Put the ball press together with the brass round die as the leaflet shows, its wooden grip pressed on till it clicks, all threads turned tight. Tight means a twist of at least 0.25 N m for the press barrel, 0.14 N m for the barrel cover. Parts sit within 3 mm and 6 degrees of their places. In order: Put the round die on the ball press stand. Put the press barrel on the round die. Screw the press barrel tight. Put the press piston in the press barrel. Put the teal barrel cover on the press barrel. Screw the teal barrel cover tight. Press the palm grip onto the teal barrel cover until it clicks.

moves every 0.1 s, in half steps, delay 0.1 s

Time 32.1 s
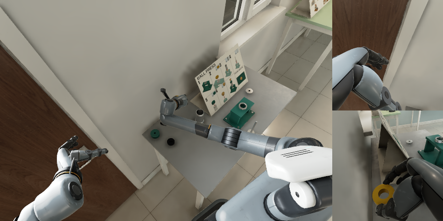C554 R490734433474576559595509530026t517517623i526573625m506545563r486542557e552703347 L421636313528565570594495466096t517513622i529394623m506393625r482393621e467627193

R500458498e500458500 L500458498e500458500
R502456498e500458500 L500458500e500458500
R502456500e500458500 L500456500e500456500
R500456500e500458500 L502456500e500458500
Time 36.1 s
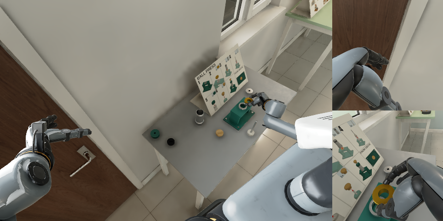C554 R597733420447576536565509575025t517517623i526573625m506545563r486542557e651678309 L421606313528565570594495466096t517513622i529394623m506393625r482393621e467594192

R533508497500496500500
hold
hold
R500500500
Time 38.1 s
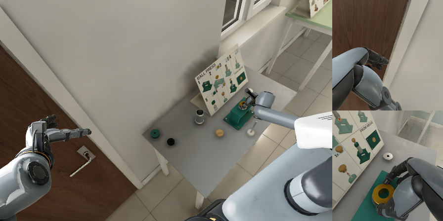C554 R590741422457589515565519574025t517518624i526574625m506545563r486542557e650675326 L421606313528565570594495466096t517513622i529394623m506393625r482393621e467594192

R499504504
R499502506
R499502506
R499502506
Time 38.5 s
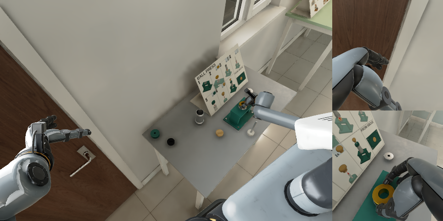C554 R590742423456589515564519574025t517517624i526573625m506545563r486542557e649676327 L421606313528565570594495466096t517513622i529394623m506393625r482393621e467594192

R499502504505500503500
R500504500509500506500
R502504500511500506500
R502504500513500507500e504506480
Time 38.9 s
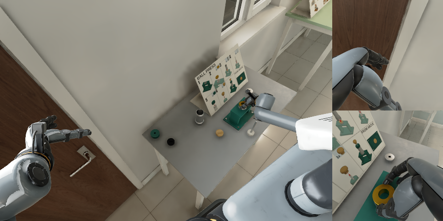C554 R590742423454587518564518575025t516517624i526573625m506545563r486542557e649676325 L421606313528565570594496466096t517513622i529394623m506393625r482393621e467594192

R502504500513500507500
R500506498513500507500
R502506498513500507500
R502504500513500505500
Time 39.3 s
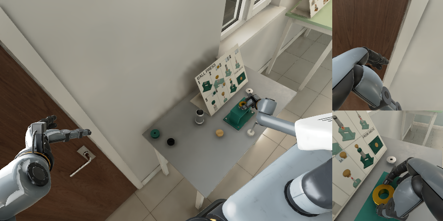C554 R590743423450583526563514576025t516517624i526573625m506545563r486542557e649678320 L421606313528565570594495466096t517513622i529394623m506393625r482393621e467594192

R500504498509500504500
R500506498507500504500
R500508500507500504500
R500508500505500503500
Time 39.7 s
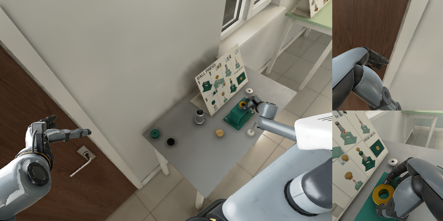C554 R590744423448579532562510577025t516517624i526573625m506545563r486542557e648681316 L421606313528565570594495466096t517513622i529394623m506393625r482393621e467594192

R500508500
R500508500
R500508500500502500500
hold
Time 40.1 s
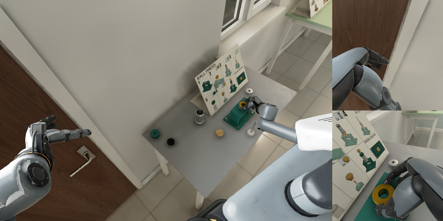C554 R590744422447578533562509578025t517517624i526573625m506545563r486542557e647682314 L421606313528565570594496466096t517513622i529394623m506393625r482393621e467594192

hold
Rt503521496i498481495
R500510502t501507499i499493499
Rt500499500i500501500
R500508500t500499500
Rt500499500i500502500
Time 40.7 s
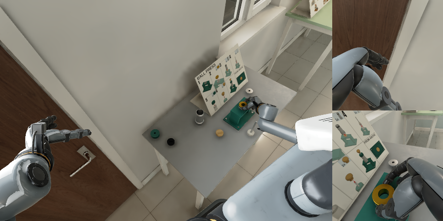C554 R590744423447577534563509577027t517515624i526573625m506545563r486542557e647682314 L421606313528565570594496466096t517513622i529394623m506393625r482393621e467594192

R500498500t500498500i500502500
R506474493t500495500i500506500m500500502r500499502e518480500
R511450486t500491500i501510500m500499505r500499505
R504442482t500494500m500498507r500498506
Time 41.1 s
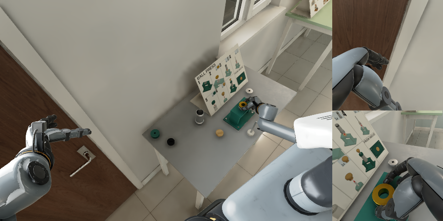C554 R590743422447578534563509577032t517512624i526577625m506545564r487542557e648681314 L421606314528566570594495466096t517513622i529394623m506393625r482393621e467594192

R493448482t500497500m500499508r500499506
R494468491m500500506r500499505
R496490497t500501500m500501504
Rr500500502
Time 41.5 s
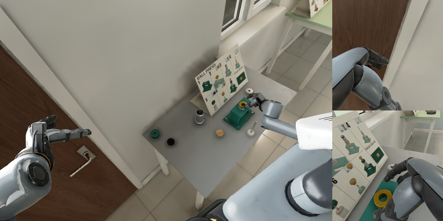C554 R590732419447578534563509577041t517506624i527585625m506543573r487540564e652677312 L421606313528565570594496466096t517513622i529394623m506393625r482393621e467594192

Rm500500501
hold
Rt500498500i500503500m500500504
Rt500492501i501509501m500502521
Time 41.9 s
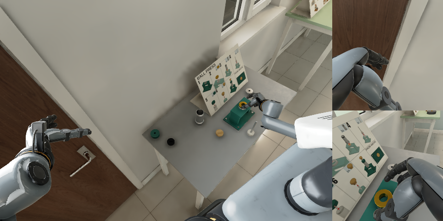C554 R590733419447578534563509577040t517507624i527585625m506544574r487540566e652677312 L421606313528565570594495466096t517513622i529394623m506393625r482393621e467594192

Rt500485499i502517499m500523541
Rt500483498i502516498m500555544
Rt500487497i501509498m500554528
Ri501505499m500541509
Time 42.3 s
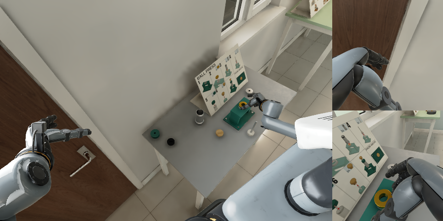C554 R590733419447578534563509577072t517494623i529601625m506564616r487540566e652677312 L421606313528565570594495466096t517513622i529394623m506393625r482393621e467594192

Rm500519500
hold
hold
hold
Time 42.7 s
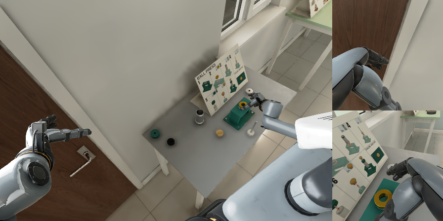C554 R590733419447578534563509577096t516487621i529606623m506606625r487540566e652677312 L421606313528565570594495466096t517513622i529394623m506393625r482393621e467594192

hold
R471496500495486493500t500511502i500497501m500496500
R439492500491474484500t500513502i499491501m500490500e504480560
R414490503490464478500i499488501m500488500e495476585
R400490502489456475500t500507501i499489500m500489500e482478594
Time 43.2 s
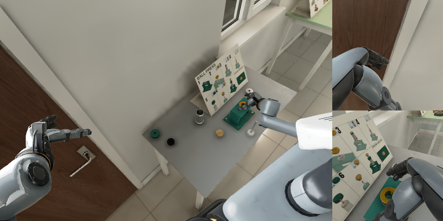C554 R584732418449582526556508583091t516495623i529602625m506603625r487540566e653675318 L421605313528565570594496466096t517513622i529394623m506393625r482393621e467594192

R394486500492454472500t500509501i500498500m500498500e470482596
R392486498494454470500t500502500i500499500m500499500
R392486498496454471500t500504500i500497500m500498500
R392488498498452471500t501510500i499492500m500493500r500500498
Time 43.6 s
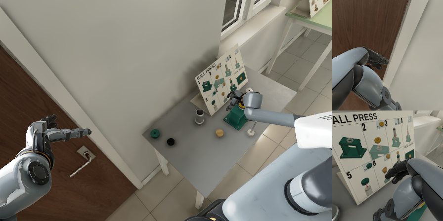C554 R561730418462592506527505596073t517504624i528594625m506595625r487540566e646671338 L421606313528566570594496466096t517513622i529394623m506393625r482393621e467594192

R391492496500454469500t501500500i500499500m500499500r500500501
R391496496504454470500t500496500m500499500r500500501
R393506496506454473500m500501500e415502556
R403518494507456475500e417502544
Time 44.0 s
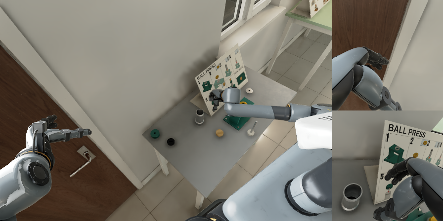C554 R538729417484599497494502600068t517506624i528590625m506591625r487540566e630673353 L421606313528566570594496466096t517513622i529394623m506393625r482393621e467594192

R432534494508466481500e436508523
R464542497506478489500e462510506
R488530498503490495500
hold
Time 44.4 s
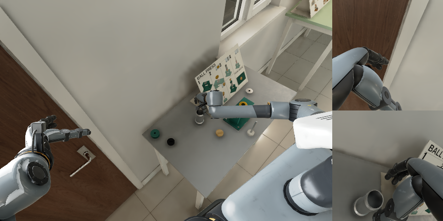C554 R523735416500600499469501595072t517502624i528591625m506591625r487540567e616674360 L420606313528566570594495466096t517513622i529394623m506393625r482393621e467594192

hold
hold
hold
R498500502e498524481
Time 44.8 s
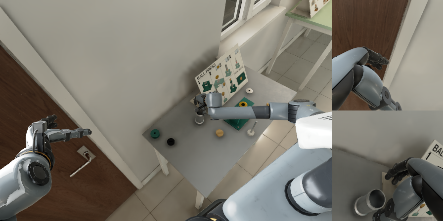C554 R523736416501600500468501595072t517502624i528591625m506591625r487540567e615674359 L421606313528565570594496466096t517513622i529394623m506393625r482393621e467594192

Re490546461
Re484552450
R500498500502500500500e478550447
R500498500e473548445
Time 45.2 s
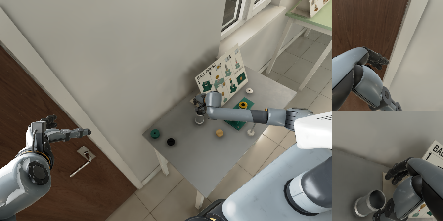C554 R523737416500600499468501595072t517502624i528591625m506591625r487540567e613682353 L421606313528565570594495466096t517513622i529394623m506393625r482393621e467594192

Re468544446
R500500500500500500500e472534457
Re484518476
hold
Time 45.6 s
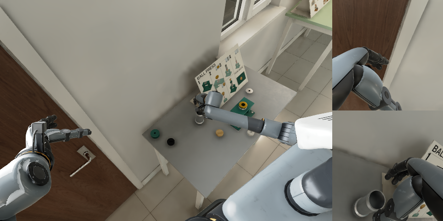C554 R523737416500600499468501595072t517502624i528591625m506591625r487540567e607691342 L421606313528565570594495466096t517513622i529394623m506393625r482393621e467594192

hold
hold
R502502500t500499500
R500516498t500503500i500495500m500495500
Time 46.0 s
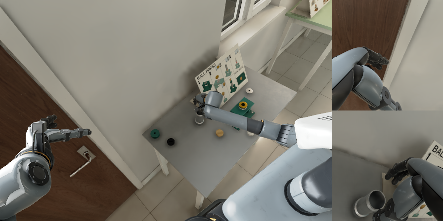C554 R523737416500600500467500595072t517502624i528591625m506591625r487540567e606691341 L421606313528565570594495466096t517513622i529394623m506393625r482393621e467594192

R500534498
R500546498m500495500
R500550498t500503500i500495500m500495500
R500544498t500503500i500495500m500495500
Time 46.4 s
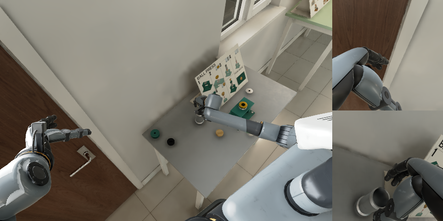C554 R524743416500600500468500595065t517505624i527587625m506586625r487540567e605692340 L421606313528565570594495466096t517513622i529394623m506393625r482393621e467594192

R500534498t500503500i500495500m500495500
R500524500t500503500i500495500m500495500
R500518500t500503500i500495500m500495500
R500510500t500503500i500495500m500495500
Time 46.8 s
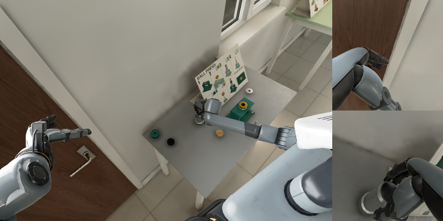C554 R524751416500600500468501595056t517508624i527581625m506581625r487540567e604693339 L421606313528565570594495466096t517513622i529394623m506393625r482393621e467594192

Rt500504500i500495500m500500499
Rt500504500i500498500m500501500
Rt500504500i500501500
Rt500504500i500501500
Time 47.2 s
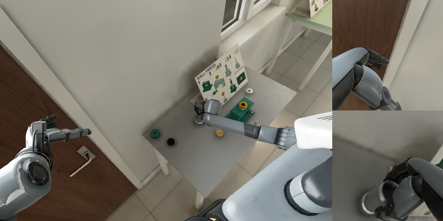C554 R523752416500600500468500595049t517513624i526577625m506579624r487540567e604693339 L421606313528565570594495466096t517513622i529394623m506393625r482393621e467594192

Rt500505500
Rt500505500
Rt500505500
Rt500505500
Rt500504499i500497499m500497499
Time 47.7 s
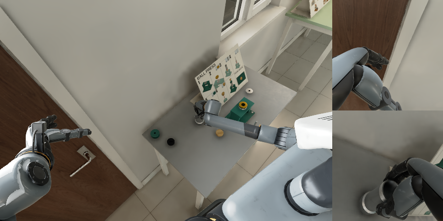C554 R524752416500600500468500595043t517519624i526579625m506580625r487540567e604693339 L421606313528565570594495466096t517513622i529394623m506393625r482393621e467594192

Rt501515497i499491499m500492498r500500498
Rt502525494i499486498m500487497r500500497
Rt502527492i499485497m500486496
Rt502528492i499485497m500485496r500500497
Rr500500497
hold
R500494500500498500500t503528492r500500497
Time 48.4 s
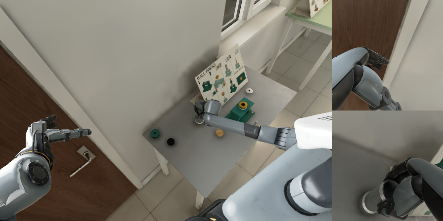C554 R524752416500600500468500595040t517520624i526577624m506578624r487540563e604693339 L421606313528565570594495466096t517513622i529394623m506393625r482393621e467594192

R502474500500490500500
R506452501500480500500
R518442504500464500500r500501497
R530444504500450500500e570462535
